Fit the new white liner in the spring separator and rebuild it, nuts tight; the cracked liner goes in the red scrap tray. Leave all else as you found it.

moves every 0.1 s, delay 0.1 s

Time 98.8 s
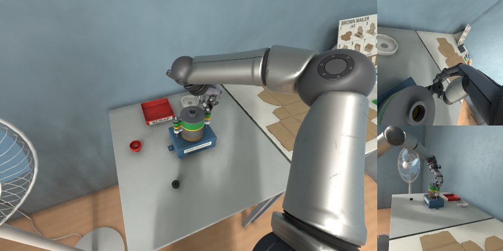C548 R517602363501600501583499556009t495529600i520546603m507555605r492536547e555537303 E478548

Rt499501499i500499500m500500501
Rt499500499i500501500m500501500
Rt498499499i500501500m501502500
Rt499498499i499502499m500503499
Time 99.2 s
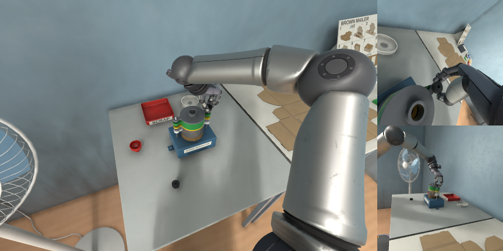C548 R518601363500600500583500556015t494527600i522550604m507558606r492536547e555537303 E478548

Rt504491502i500506500m500507500r500499502
Rt511486504i500515501m499511500r500499504
Rt514488504i499517501m499506500r500499504
Rt512493503i498511501m499502500r500499505
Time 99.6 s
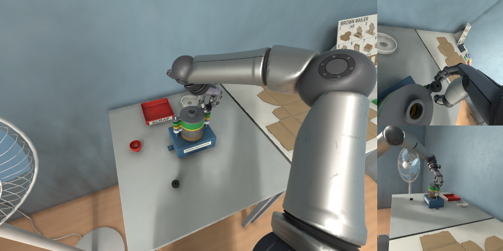C548 R518601363500600500583500556034t501517602i522561605m507566606r492535550e555537304 E478548

Rt508498501i498502500r500499504
Rt505500501i499498500m499499500r500499504
Rr500500502
hold
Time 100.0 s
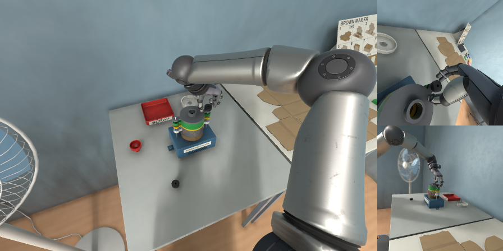C548 R518601363500600499583500556041t512513605i520566605m505566606r492533555e555537304 E478548

Rt501500500i500499500
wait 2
R500499499501503500500t501506499i500498500m500497499
R500499499501509500500t502524494i499488498m500488496r500500499
R500499499501527500500t500507499i500497499m500496499r499500500
R500499499500545500500t502523493i499487497m500488497r500500499e470509512
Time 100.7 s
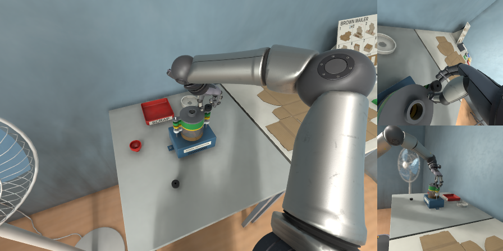C548 R518601363500600500585500553029t513520604i519562605m505562604r492534555e554537304 E478548

R502500499500558500500t499492502i501504501m500504502r500500501e459511514
R501500499500561500500t500491502m500504502e454508511
R501499498500546500500t501489502i501506502m500506502
Rt501494501i500502501m500502501
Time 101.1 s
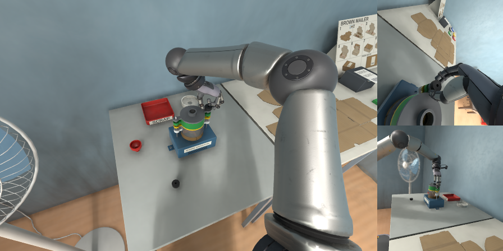C548 R518601363500600500600500502029t512519604i520560605m505560605r492534555e543539307 E478548

Rt501500500
Rt500502499
Rt500503499
hold
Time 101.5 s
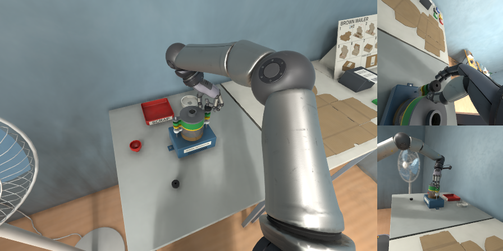C548 R518601362500600500598500479033t513516604i520562606m505563606r492534556e538539308 E478548

Rt500505500i500493500m500494500
hold
Rt500504500i500493499m500494499
Rt500504500i500493499m500494499
Rt500504500i500498500m500494500
R499499499t500501500i500499500m500499500
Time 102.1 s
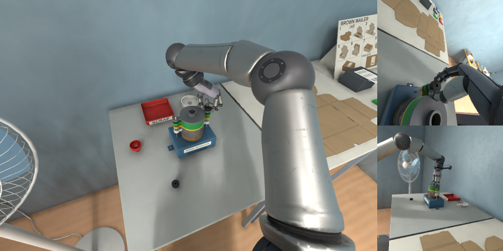C548 R518601362500600500598500479022t513520605i520555606m505555605r492534556e538539308 E478548

Rt500508498i499496498m500497498r500500499
Rt501516495i499492497m499494496r500500497
R499499499500487499500t501514496
R499499499500464499500t501514496i499491498m500493498
R500499499500442499500r500500498
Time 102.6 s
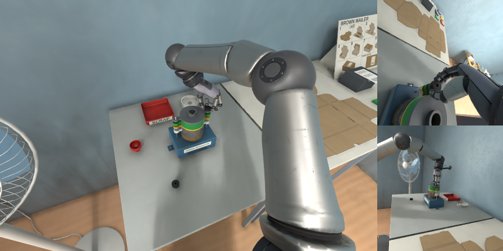C548 R518602362500600500599500486019t513522604i520554605m505555605r492534553e538539308 E478548

R500499499500428500500r500500498e547479478
R499499499500423500500t501515496m500492497r500500498
R499499499500421500500t501518495i498491497r500500498e565498476
R498499499500423500500t502520494i498490497m499492497r500500498
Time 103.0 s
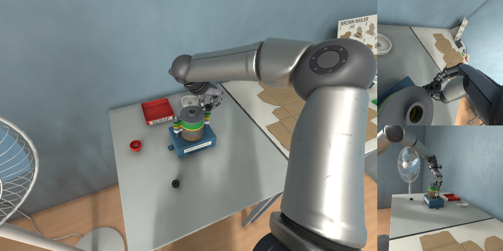C548 R519601363500600500581500558019t513521604i520553605m505554605r492534551e550532302 E478548

R498499498500426500500r500500498
R499499498500432499500r500501498e560526481
R499499498501438499500t501520494
R499499498501444500500
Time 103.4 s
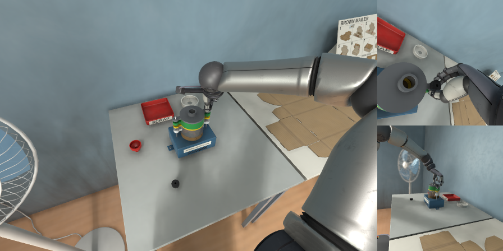C548 R518601363500600499514500599019t514523604i520554606m504554605r492534548e571536295 E478548

R499499499500447500500
R499499499500448500500t500519494i498488496m501491496r500501499e524531495
R500499499500448500500
R500499499500448500500
